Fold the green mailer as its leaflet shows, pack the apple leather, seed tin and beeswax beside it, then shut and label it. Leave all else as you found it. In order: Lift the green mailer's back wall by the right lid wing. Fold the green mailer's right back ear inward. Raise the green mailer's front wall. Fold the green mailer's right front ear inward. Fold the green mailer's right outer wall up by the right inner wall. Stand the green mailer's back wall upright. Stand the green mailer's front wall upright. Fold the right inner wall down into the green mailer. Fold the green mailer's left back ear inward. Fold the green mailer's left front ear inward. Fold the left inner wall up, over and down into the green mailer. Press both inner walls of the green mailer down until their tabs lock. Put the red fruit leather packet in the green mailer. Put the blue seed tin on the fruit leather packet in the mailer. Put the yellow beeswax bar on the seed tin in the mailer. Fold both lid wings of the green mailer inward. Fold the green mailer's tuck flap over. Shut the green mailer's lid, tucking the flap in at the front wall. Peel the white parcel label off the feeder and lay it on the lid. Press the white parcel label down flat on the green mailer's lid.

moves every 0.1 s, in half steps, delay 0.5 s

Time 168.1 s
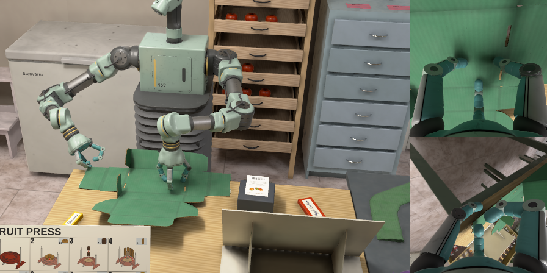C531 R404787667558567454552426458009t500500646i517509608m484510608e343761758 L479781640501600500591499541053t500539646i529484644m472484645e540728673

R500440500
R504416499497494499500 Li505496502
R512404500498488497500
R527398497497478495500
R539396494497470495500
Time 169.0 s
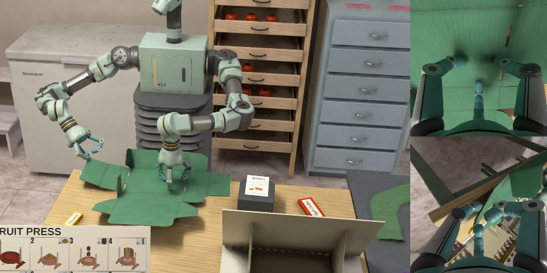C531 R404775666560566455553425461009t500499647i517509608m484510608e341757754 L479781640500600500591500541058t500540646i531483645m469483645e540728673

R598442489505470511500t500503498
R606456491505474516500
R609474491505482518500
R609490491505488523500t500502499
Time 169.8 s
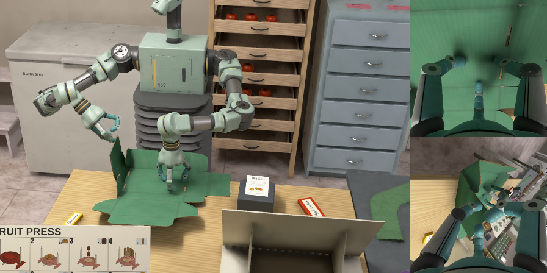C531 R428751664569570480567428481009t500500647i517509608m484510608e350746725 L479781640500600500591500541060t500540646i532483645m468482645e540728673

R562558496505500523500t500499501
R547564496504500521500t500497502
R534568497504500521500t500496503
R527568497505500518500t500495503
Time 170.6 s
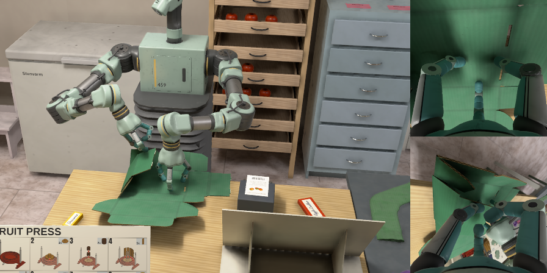C531 R453762663549586488584450479012t500505644i517509608m484510608e370741702 L479781640500600500591500541060t500540646i532483645m468482645e540728673

R462418503509510528500t500485508
R436406504510514530500t500489506
R418414503510518530500t500492504
R411422498512522530500
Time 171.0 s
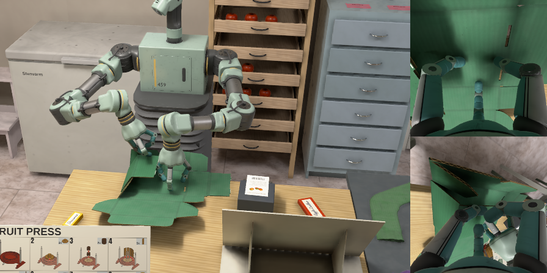C531 R455767662543590489587456479016t500510640i517509608m484510608e373741700 L479781640500600500591501541060t500540646i532482645m468482645e541729673

R421424489514524532500
R440424474514528532500t500504498
R481420455515530531500t500507497
R513424444514530529500t500507497
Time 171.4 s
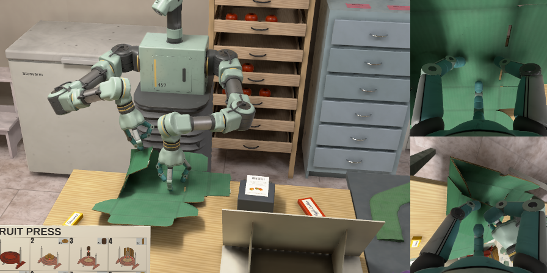C531 R448756663529595491591470472012t500495649i517509608m484510608e374728696 L479781640500600500591500541060t500540646i532482645m468482645e540728673

R526442452t500505498
R519466471505512511500
hold
hold
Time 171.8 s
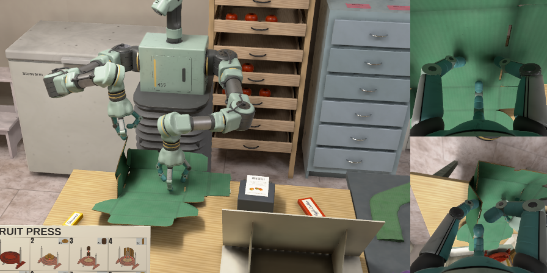C531 R436744661511599495590488458013t500493650i517509608m484510608e372711697 L479781640500600500591500541060t500540646i532483645m468482645e540728673

hold
hold
Rt500496501i501501504m499500504
Rt500476507i508505521m492505521
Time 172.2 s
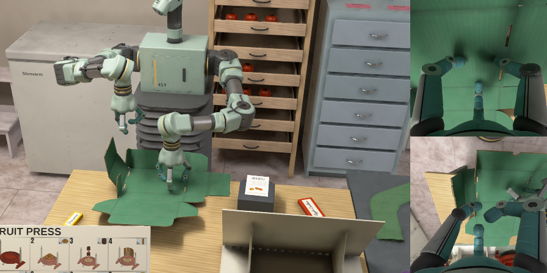C531 R438736654501600500585500448009t500500647i517509608m484510608e383697693 L479781640500600500591500541060t500540646i532482645m468482645e540728673

Rt500453508i529517537m471517537
Rt500434501i543525534m457525534
Rt500442494i546527518m454527518
Rt500461491
Ri515509499m484509499
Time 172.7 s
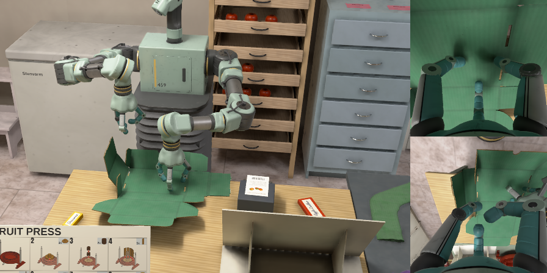C531 R438736653500600500585500447010t500499647i517509609m484510609e384697693 L479781640500600500591500541060t500540646i532482645m468482645e540728673

hold
Ri502501500
R511502498t500509500i492495500m508495500 L502514503t500501501i504497501
R529508493500502500500t500515500i490494500m511493500 L502500503t500502501i505496501m496497501
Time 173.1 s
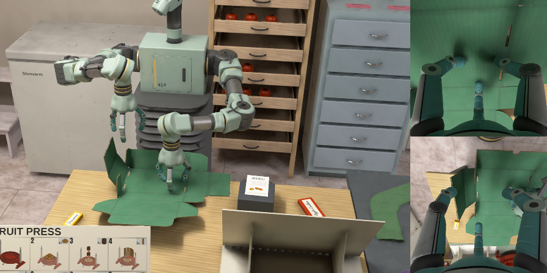C531 R438736653500600500585500447112t500436653i556532648m445532648e384697693 L479781640500600500591500541060t500540646i532482645m468482645e540728673

R548514490500504500500t500513500i491495500 L502480503t500503501i506496501m495497501
R559516488t500508499i492495499m508495499 L499458503t500504500m494496501
R562518488498504501500t500505500i491495500m509495500 L506444498503496508500t500503500i504498501
R558524491498504501500t500504500m508496500 L518446491507490522500
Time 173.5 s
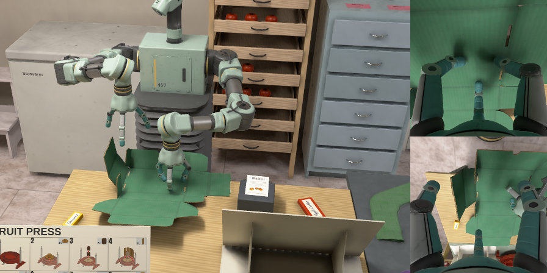C531 R438736653500600500585500447142t500418647i571541647m429541647e384697693 L479781640500600500591500541060t500540646i532482645m468482645e540728673

R555540493t500505500i496498500m504498500 L530460483512482533500t500507500i507496500m493496500
R551558491500502500500t500499500i496498500m504498500 L537472476516478540500t500514500i512493500m487493500
R545578492t500510501i481489499m519489499 L540478474517478541500
R536590493t500502500i499499500m501500500 L539478472518478543500
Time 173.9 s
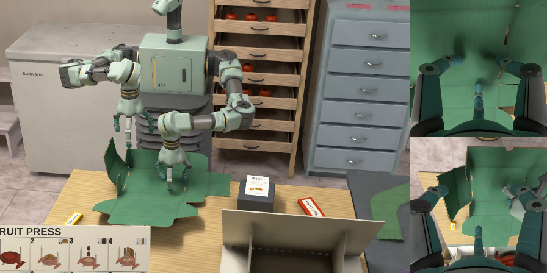C531 R445738651500600500584500446118t500433647i558534647m442533647e389698690 L479778639500600500591500541069t500543646i537479646m463479646e541727673

R527600497t500509500i491495500m509495500 L537480473517476544500m497498500
R516606499t500498499i509505500m491505500 L537480473517476544500
R507610500 L539484468517476544500
R504608502e501586502 L540490462517476544500
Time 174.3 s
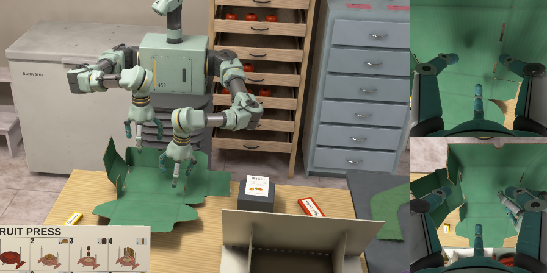C531 R454745650500600500583500445105t500437647i552530647m448530647e396702687 L483771637483598506586512550089t500553647i545474647m455474647e547727674

R499598503t500498500e502580503 L539498458518476543500
R499584503 L540502455518476543500
R499566503 L539504453517476544500
R499552503 L538506452516476542500
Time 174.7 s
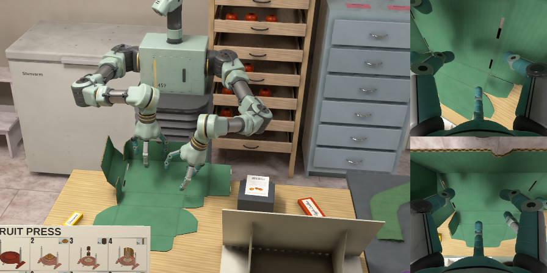C531 R458761649500600500583500444093t500443647i546527647m454527647e399713685 L488768632458590511574526562099t500558646i550472647m450471647e556733677

R498538504 L538506452516476542500
L538506452516476542500
L531506460514480536500
Rm499501500
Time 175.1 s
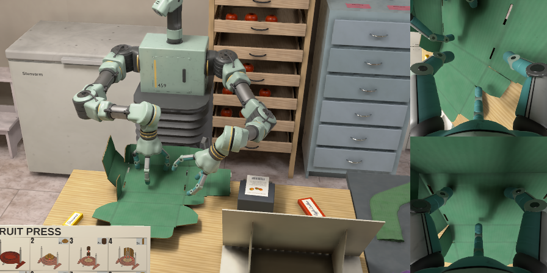C531 R458777648500600500583500444103t500440647i551530647m449530647e399725685 L494767625437576513557535574099t500558646i550472647m450471647e560738680

Ri501501500 L507502488505494511500
Rm499502500 L501498497
hold
Ri501502501
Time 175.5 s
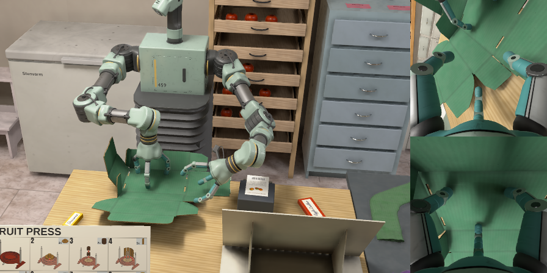C531 R459781649501600499583499444103t500440647i552529646m448529647e399730686 L500768617419558509538540584099t500558646i550472647m450471647e559742681

Rm499502501
hold
hold
L497498502
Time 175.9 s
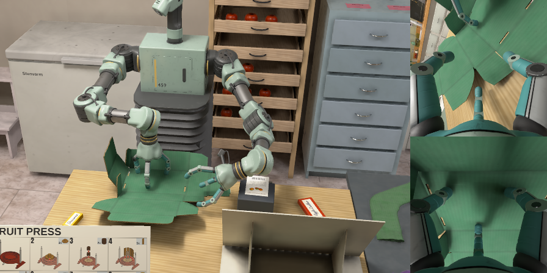C531 R459781649501600499583499444103t500440646i552529646m448529646e399729686 L502768615414551508532540586099t500558646i550472647m450471647e558742680

Rt500501501m498502501 L494498502
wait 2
Ri501502501m498503500
hold
Ri501503501
L495500503
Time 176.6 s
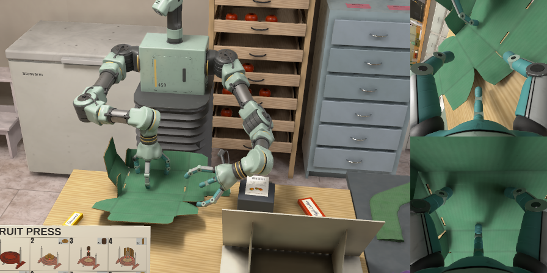C531 R459781649501600499583499444103t500440647i552529646m449529647e399730686 L502768614415551508532540586099t500558646i550472647m450471647e557742680

L479512509503500505500
Rt500500499m497503501 L462526515505500508500
L446530523505500508500
L438522529504500507500
L433514536
Rm497503500 L435506540499500503500
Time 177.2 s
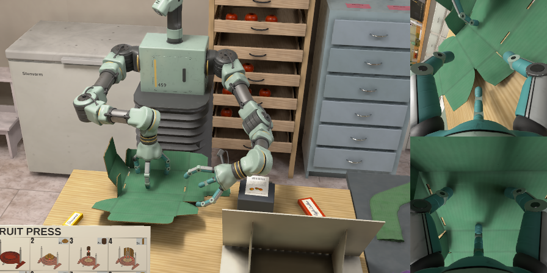C531 R459781649501600500583499444103t500440647i552530647m449530646e399729686 L501768614415551508532540586099t500558646i550472647m450471647e557742680

Rt500500501i502503501 L457498540489510502500
L483490540479522501500
L503484541471532502500
L512484545467536500500m502502500e514494503
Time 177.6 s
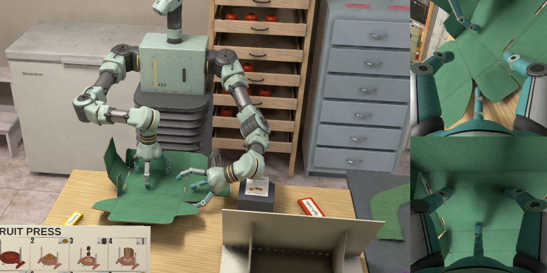C531 R459781649501600499583498445103t500440646i552530647m449530647e399730686 L493773618412547509530538587099t500558646i550472647m450471647e556748682

Ri502503500m496504500 L515484545462536501500
L514484548462532501500m503503500
L513486549461528502500m503503501
L513490546460524505500
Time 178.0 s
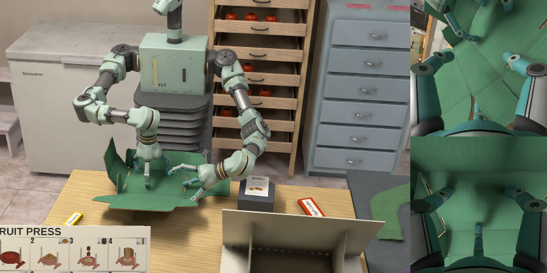C531 R459781649501600499583499444103t500440647i552530647m449530647e399730686 L487773624413547512535544582101t500558646i550472647m448469646e556753684

L509500539463518505500
L506510532468512506500t500502500i502498500m505503501
L504520524474508505500m506503501
Ri502504500 L502526518482506505500t500502500m507503501
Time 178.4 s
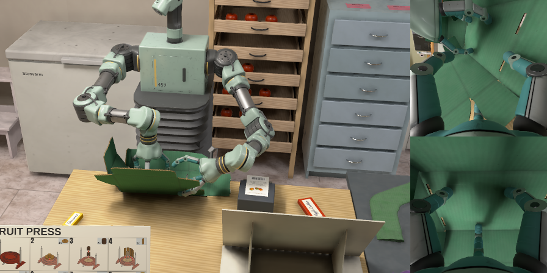C531 R459781649501600499583499444103t500440647i552530647m449530647e399729686 L489770631415550518549560564101t500558646i550472647m447470646e560753686

Rm495504499 L499524510t500504500m509503501
L496522505t500508501i501500500m509504501
Lt500512501m510506501
L494518502498498501500t500515501
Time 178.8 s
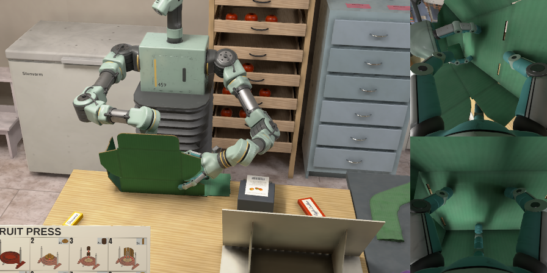C531 R459781649501600499583499444103t500440647i552530647m449530647e399729686 L491770637416552515552572545103t500557646i550471647m444469646e566757690

Rm498502500 Lt500517500m510508500
Ri503503501m499501501 Lt500519500m510508500
Lt500521499m510508500
Rm500500501 Lt500523499m510508500
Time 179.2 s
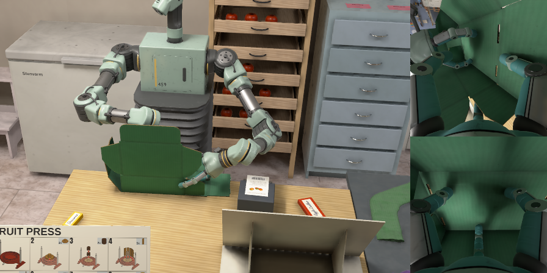C531 R459781649501600500583499445105t500440647i552530646m446532646e399729686 L492772638416552514553575540100t500550646i552470647m445467646e568758692

Rt500498500i505504501m499501501 L494518499t500525499
R498508501t500497500i505505500 L494520499504498502500t500526498m509508500
R498492501 L493522497507498503500t500528498
R499470503t500497500i506505500m498500500 Lt500528497m509507500
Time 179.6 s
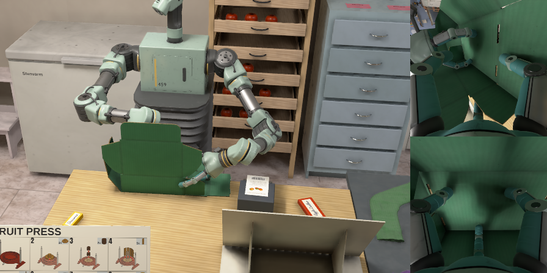C531 R459781649501600500583500445105t500440647i552530646m446532646e399729686 L492772638416552514553575539099t500550646i552470647m447468646e568758693

R499446503t500499500 L496524501504498502500t500529496
R497410514t500501500i499498500m500499500 Lt500530496
R494384528t500503500i500498500 Lt500531495m506505500
R487376549502502499500i498497500m503498500 Lt500532495
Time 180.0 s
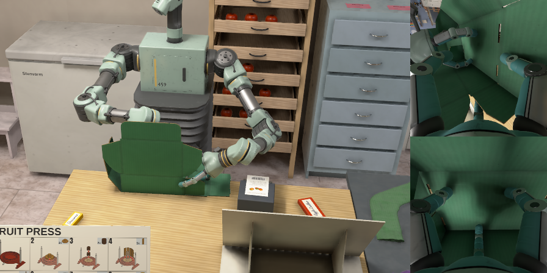C531 R458781649501600500583499445107t500439647i552531647m446532647e399729686 L492771638416552514553575540098t500552647i552470647m448470646e568758692

R481384570501506497500i497497500 Lt500533494m505505501
R472406592502512496500 Lt500534494m505504501
R464428609503516493500i497498500 Lt500535493m505504501
R452452620505520492500t500504500i493496500m508496500 Lt500535492m505504500
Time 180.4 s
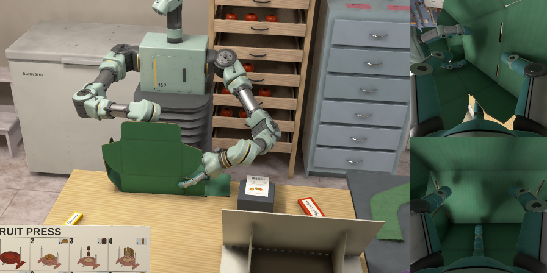C531 R458772650500600500583500444112t500438647i556534647m445532647e399725685 L492771638416551516553574542098t500554647i552470647m450471647e568757691

R439470623505520490500t500499500i499500500m501500500 Lt500531494m504503500
R427490615505522490500t500504500i493496500m507496500 Lt500510499i495503500m506503500
R416506605505524490500t500498500i502501500m497502500e403558553 Lt500501500i490506500m510505500
R405526581505524490500 Lt500498501i488507500m513507500
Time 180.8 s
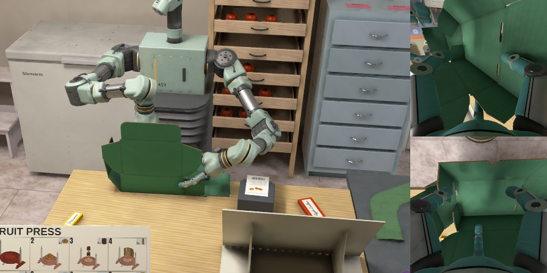C531 R455754661502600500581499441106t500440647i554531647m447530647e393714687 L492771637415551516552574542099t500555647i552470647m449472647e568757691

R397544555505524490500 Lt500503501i494503500m508507500
R403562527505520492500 Lt500508501i501499500m505506500
R416576507504516495500 Lt500511500i505497500m502506500
R445588493502512496500 L496512501500500500500t500513500i506497500m501505500
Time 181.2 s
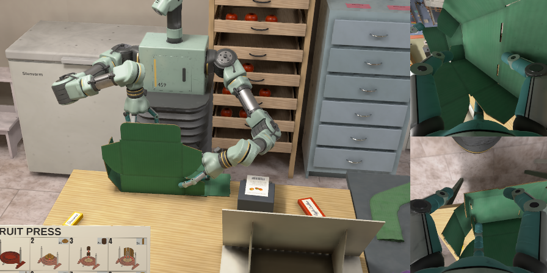C531 R446749679507600501574495432097t500442647i549528647m452528647e380715692 L492771638415551516552574542097t500553646i550471647m449470647e568758692

R471596481 Li505497500m500504500
R495590470 Lt500514501i504498500
R506572458 L497514502
R507540448496498498500 Li502499500m502504501
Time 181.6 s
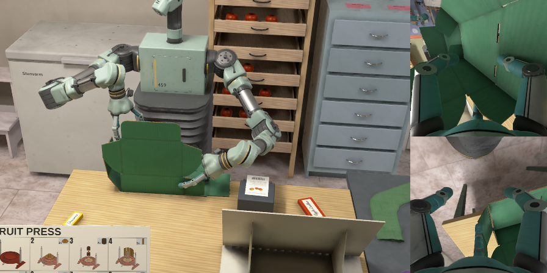C531 R430757688513599502564493424103t500440647i552530647m449530647e364726703 L492772638415551515552574542087t500546646i543475647m452468647e568759692

R503508443491496494500
R500486441484494494500
R498474442478492495500 L497514502i501499500
R498470442472486501500
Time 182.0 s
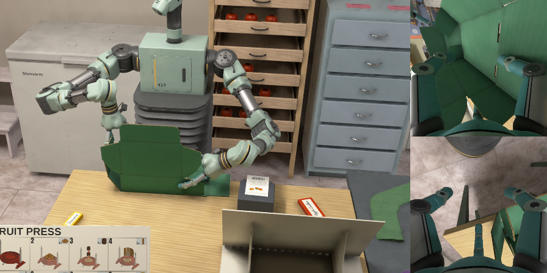C531 R426771684515599503561493421103t500440647i552530647m448530647e358736711 L491772638415551516552574542094t500547646i549472647m448468646e568758692

R499470443467482507500i499501500 Lt500514501
R500472452464480511500
R503474460461478513500i499502500 Li501500500
R503478472459478515500 Lt500514500m504504500
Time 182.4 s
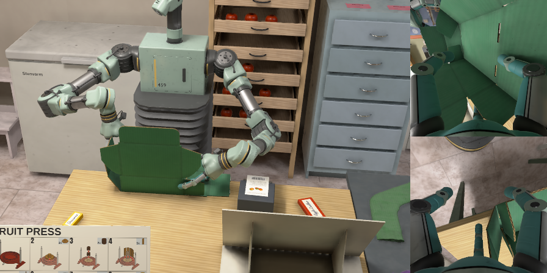C531 R426774675517598498562488423104t500440647i553529647m448530647e359739710 L491772638415551516552574542096t500547646i550471647m446467646e568758692

R504480481458478513500
R504482488458478513500
R506484491459478515500i498503500
R504488495469484511500
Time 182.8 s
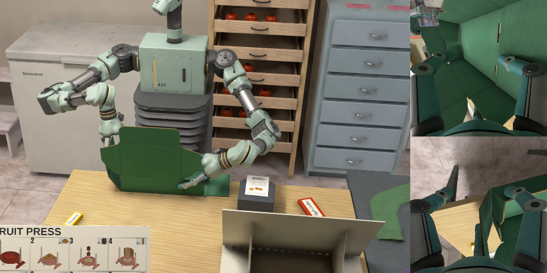C531 R426769666515597482570477433104t500440647i553529647m448530647e360735709 L492772638415551516553574542097t500548647i550471647m446467646e568758692

R503492498i497503499
hold
hold
hold
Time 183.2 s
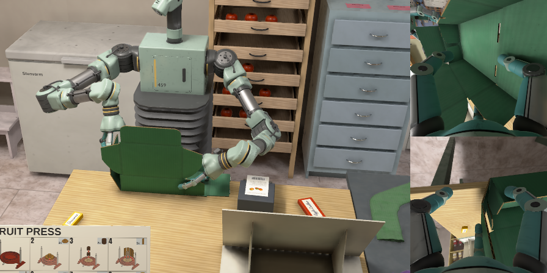C531 R427766662511592462580469448104t500440647i553529647m448530647e358733709 L491772638415551516552574542097t500548646i551471647m445467646e568758692

R508494490487470502500 L497512507491500501500
R519490481474442505500 L498510511482500502500
R531486470477418515500i498502501 L498510511482500502500
R539484468486412526500i498502501
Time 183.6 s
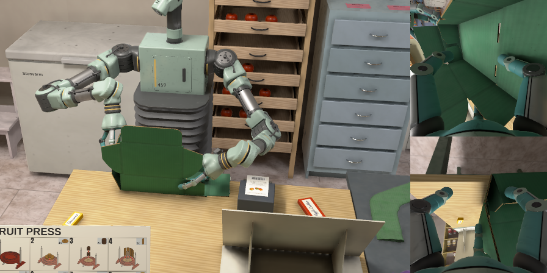C531 R427765661510588453584467456104t500440647i552530646m448530647e357733710 L491772638415551515552574542097t500548646i551471647m445468646e568758692

R541488468506422534500m500500499
R540496474521436536500
R536502479534456538500
R530508483540470536500m500503500
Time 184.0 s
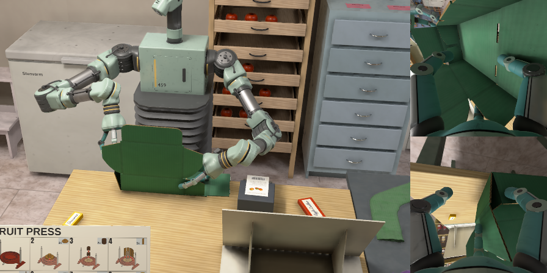C531 R429764659518584449591466475104t500440647i552530646m448530647e356734712 L491772638415552513552576539097t500547646i551471647m443469646e568759693

R521512489545484533500i498499500m500504500
R516516492546492530500
R510522493548502526500m500503501
R504528495549510523500i499498501m500502501
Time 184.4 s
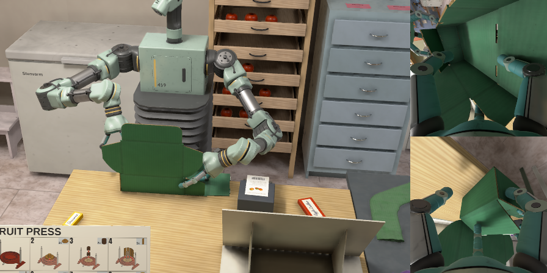C531 R435763655522589461597482514104t500440647i552532647m448527646e359730708 L492772639415552512552577536098t500547646i551471647m442470646e569760694

R497536502544524517500m501502501
R495542510533536514500
R498550523514540515500i499499500m502499500
R505552533496538517500
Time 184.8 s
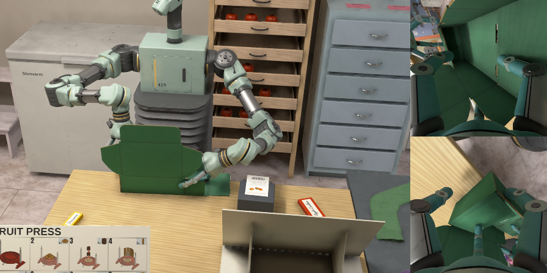C531 R438766653508598485597495522104t500440647i551531646m447530646e371720697 L492772639415552512552577536098t500547646i551471647m442470646e569760694

R507552533490528514500i501500500m502496501
R507548529488520510500m502496501
R505544523i501500500m502495501
R502540518
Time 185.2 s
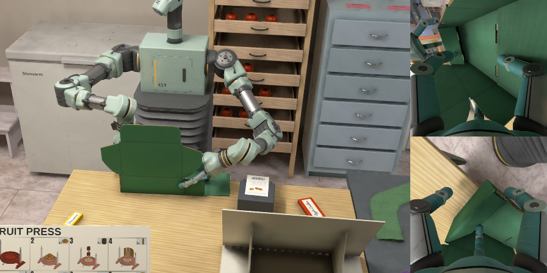C531 R438771654499600507600501509105t500440647i551530647m447534647e381717691 L492772639415552512552577536097t500547646i551471647m442470646e569760694

R499534513m502496501
Rm504496501
hold
Rm506496503
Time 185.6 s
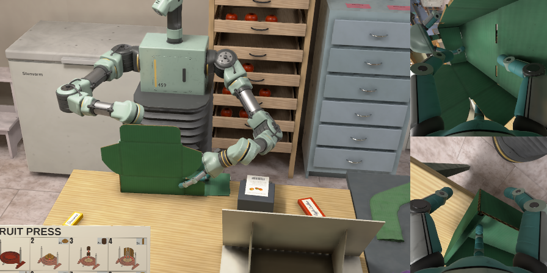C531 R439780658492600503599508493104t500440647i551530647m447532647e382722691 L492772639415552512552577536097t500547646i551471647m442470646e569760694

Rm507496504
hold
Rm508496504 L501500497512494500500
L507480488534488494500
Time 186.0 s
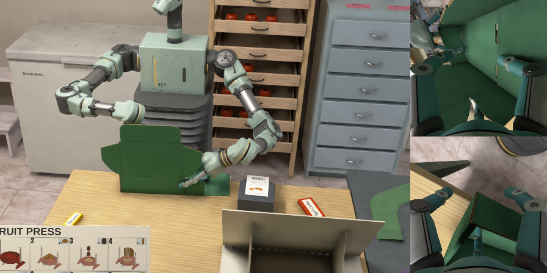C531 R440781659493600497599506491105t500440647i551530647m445531645e381725692 L492772639415552512552577536098t500547646i551471647m442470646e569760694

Rm508496504 L521464484557476496500m506501501
Rm508496504 L540460484573462498500t500512500i502498500m503500501
Rm508496504 L551462486578452502500t500508500i506496500m497498501
Rm508496503 L554466491576452503500t500507500i508495500m494496500
Rm509496503 L544468502572466504500i506497500m495497500
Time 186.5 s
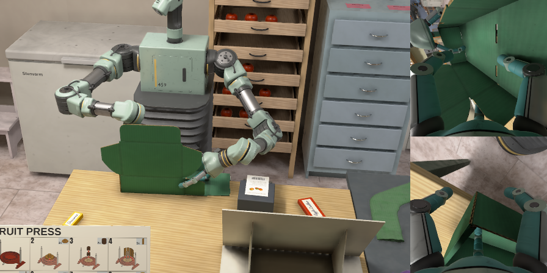C531 R440781659494600496599506491105t500440647i551530647m446530645e380726692 L492772639415552512552577537098t500547646i551471647m443470646e569760694

L531468518568486506500t500507500i507496500m493496500
L517470537560504508500t500505500m495497500
L502474551546518508500t500506500i505497500m494497500
Rm510496503 L492484560526526507500m495499500
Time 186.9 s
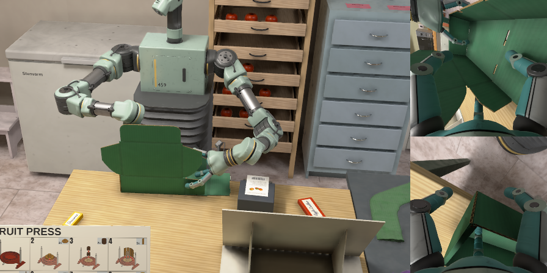C531 R440781659494600496599505491104t500440647i551530647m447530646e380726693 L496767637414548515544558569107t500562647i553469647m447469647e570756692

L485494565501530504500e493508500
L482508560473524503500t500498500i498501499m502504500
L484524549447514503500t500497500m504505501
Rm510496502 L493530526442498502500t500495500i497502500m505504501
